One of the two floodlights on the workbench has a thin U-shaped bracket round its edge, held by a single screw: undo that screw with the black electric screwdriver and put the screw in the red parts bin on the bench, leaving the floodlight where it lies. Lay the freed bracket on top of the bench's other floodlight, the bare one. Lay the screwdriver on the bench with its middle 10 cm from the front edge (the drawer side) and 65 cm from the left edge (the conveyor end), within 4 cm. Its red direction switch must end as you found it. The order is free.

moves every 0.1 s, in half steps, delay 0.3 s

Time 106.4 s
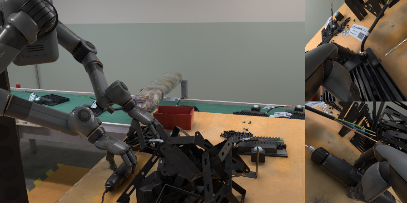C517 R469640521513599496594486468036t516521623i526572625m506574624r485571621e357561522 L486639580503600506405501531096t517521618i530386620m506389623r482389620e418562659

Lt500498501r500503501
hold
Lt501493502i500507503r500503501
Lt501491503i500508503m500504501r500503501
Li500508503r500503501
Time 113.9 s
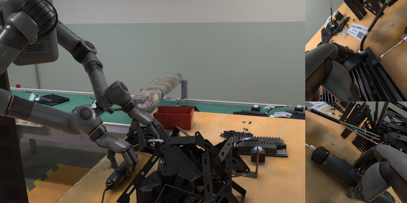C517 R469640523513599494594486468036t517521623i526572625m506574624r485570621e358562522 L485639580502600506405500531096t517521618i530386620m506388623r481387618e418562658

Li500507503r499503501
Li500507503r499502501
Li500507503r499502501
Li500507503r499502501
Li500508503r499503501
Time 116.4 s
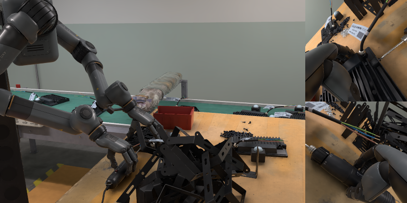C517 R469640524513599494594486468036t516521623i526572625m506574624r485571622e358562523 L485639580502600506405500531096t517521618i530387620m506388623r481387618e418562658

Li500507503r499503501
Li500507503r499503501
Li500507503r499502501
R504502504 Li500507503r499502501
R504502506 Li500507503r499502501
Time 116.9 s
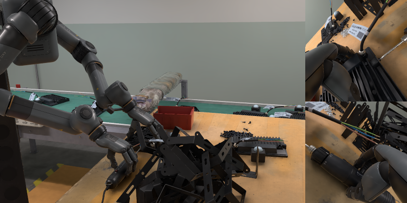C517 R469640524513599494594486468036t516521623i526572625m506574624r485571622e358562523 L485639580502600506405500531096t517521618i530386620m506388623r481387618e418562658

R504502508 Li500507503r499503501
R504502506 Li500508503r499503501
Li500508503r499503501
Li500507503r499503501
R504502502m499493498r501492498 Li500507503r499502501
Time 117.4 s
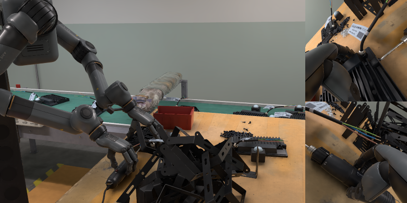C517 R469640524513599494594486468036t516521623i526572625m506574624r485571622e358563523 L485639580502600506405500531096t517521618i530386620m506388623r481387618e418562658

R502502500 Li500507503r499502501
R502502498 Li500507503r499502501
R502502498 Li500507503r499503501
Li500507503r499503501
Li500507503r499503501
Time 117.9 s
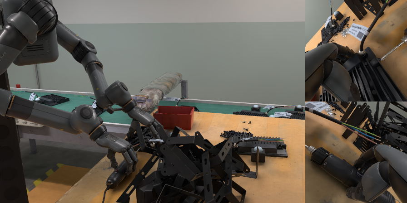C517 R469640524513599494594486468036t516520623i526572625m506574624r485571622e358563523 L485639580502600506405500531096t516521618i530386620m506388623r481387618e418562658

Li500507503r499502501
Li500507503r499502501
Li500507503r499502501
Li500507503r499503501
Li500507503r499503501
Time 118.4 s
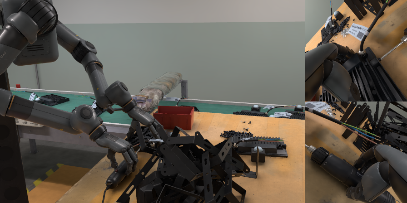C517 R469640524513599494594486468036t516520623i526572625m506573624r485570622e358562523 L485639580502600506405500531096t516521618i530386620m506388623r481387618e418562658

Li500507503r499503501
Li500507503r499503501
Li500507503r499502501
Li500507503r499502501
R504502502500500500500 Li500507503r499502501
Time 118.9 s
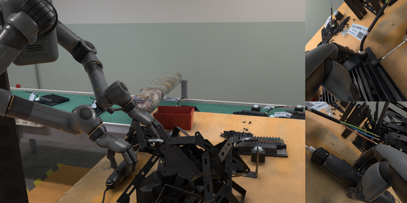C517 R469640524513599494594486468036t515520623i526572624m506573624r485570622e358562523 L485639580502600507405500531096t516521618i530386620m506388623r481387618e418562658

Li500507503r499503501
Li500507503r499503501
Li500507503r499503501
Rt505530491i499484496m499493498 Li500507503r499503501
Li500507503r499503501
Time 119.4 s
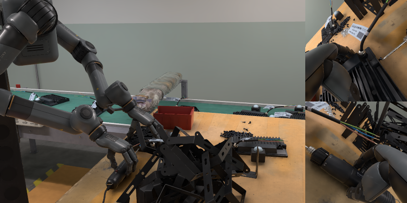C517 R469640524512599494594486468036t515520623i526572624m506573624r485571622e358562522 L485639580502600507405500531096t516521618i530386620m506388623r481387618e418562658

Li500507503r499502501
Li500507503r499502501
Li500507503r499502501
Li500507503r499503501
Lt503492502r499503501
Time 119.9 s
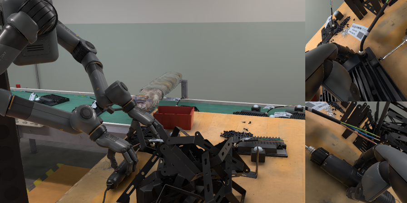C517 R469640524512599494594486468036t515520623i526572624m506573624r485570622e358562522 L485639580502600506405500531096t516521618i530386620m506388623r481387618e418562658

Lr499503501
R498502492 Lr499503501
R496502484 Lt502493503r499503501
R498502484 Lr499503501
Lr499503501
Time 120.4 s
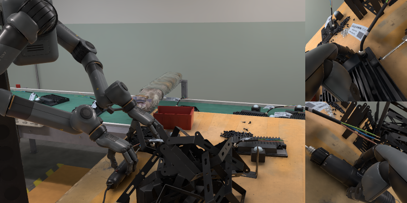C517 R469640524513599494594486468036t516520623i526572624m506573624r485570622e358562522 L485639580502600506405500531096t517520617i530386620m506388623r481387618e418562659

Rt504530491m499494498r501494499 Li500508503r499502501
R502502502 Li500507503r499502501
Li500507503r499502501
Rm499494498r501495499 Li500507503r499502501
Li500507503r499502501
